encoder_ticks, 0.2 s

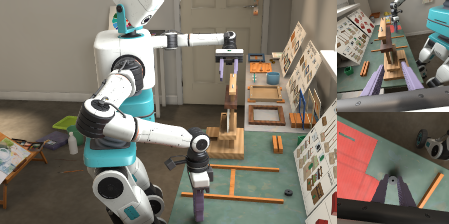R joints 91 110 -117 123 -105 68 -164, 233 -484 25, 1 0 -100, 1 100 0, 26. L joints 77 50 -75 65 140 -92 90, 496 196 237, -24 -83 -50, -96 27 0, 50. Torso joints 345. Base. Camera 62 -1485 796, 8 92 -38, 99 -11 -4
3087,3304,713,3443,849,2824,178,26,2921,2612,1198,2786,3643,1001,3070,50,345,0,0,2048

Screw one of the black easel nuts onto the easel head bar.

3089,3327,774,3467,880,2882,166,0,2921,2612,1198,2786,3643,1001,3070,50,345,0,0,2048
